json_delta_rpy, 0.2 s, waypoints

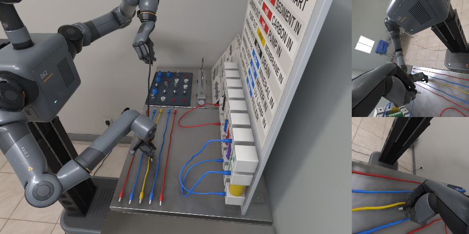R 465 -81 36, 37 0 -93, -72 62 -29, 5, tips 17 37 122, 25 59 124, 6 59 123, -13 55 121. L 461 129 384, 35 -7 -93, 53 84 14, 4, tips 15 -37 123, 24 -57 125, 6 -59 125, -13 -50 120. Base. Camera 664 -667 791, -10 74 -67, 99 11 -3

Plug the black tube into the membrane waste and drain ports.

{"right": {"position": {"x": 0.0, "y": -0.1, "z": 0.0}, "grip": 0.00, "thumb": {"thumb_x": 3.1, "thumb_y": 14.4, "thumb_z": -5.3}, "index": {"index_x": -1.0, "index_y": -11.9, "index_z": -4.4}, "middle": {"middle_x": 0.0, "middle_y": -5.6, "middle_z": -2.5}, "ring": {"ring_x": -0.5, "ring_y": 0.8, "ring_z": 0.0}}, "left": {"position": {"x": 0.0, "y": -0.1, "z": 0.0}, "grip": 0.00, "thumb": {"thumb_x": 4.3, "thumb_y": -18.4, "thumb_z": -6.9}, "index": {"index_x": -0.9, "index_y": 13.4, "index_z": -5.0}, "middle": {"middle_x": 0.0, "middle_y": 6.8, "middle_z": -3.1}, "ring": {"ring_x": -0.3, "ring_y": 0.1, "ring_z": -0.1}}}
